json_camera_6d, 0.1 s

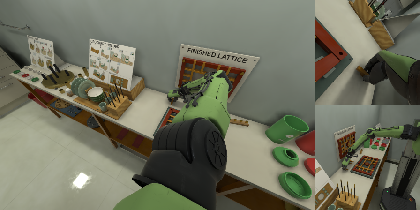R 122 -36 933, 10 44 89, -94 -26 24, 7, tips 15 37 125, 24 59 125, 7 60 125, -10 37 62. Base. Head -65 48. Camera 690, 0 -67 -74
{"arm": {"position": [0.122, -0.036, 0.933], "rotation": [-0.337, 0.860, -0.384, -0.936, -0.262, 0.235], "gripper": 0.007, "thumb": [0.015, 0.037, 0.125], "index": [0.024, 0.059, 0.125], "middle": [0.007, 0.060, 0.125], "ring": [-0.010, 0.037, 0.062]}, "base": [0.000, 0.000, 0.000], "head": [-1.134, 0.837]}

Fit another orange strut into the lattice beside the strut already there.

{"arm": {"position": [0.122, -0.039, 0.929], "rotation": [-0.337, 0.860, -0.383, -0.936, -0.262, 0.235], "gripper": 0.000, "thumb": [0.017, 0.058, 0.117], "index": [0.022, 0.048, 0.121], "middle": [0.006, 0.050, 0.120], "ring": [-0.010, 0.037, 0.062]}, "base": [0.000, 0.000, 0.000], "head": [-1.131, 0.838]}
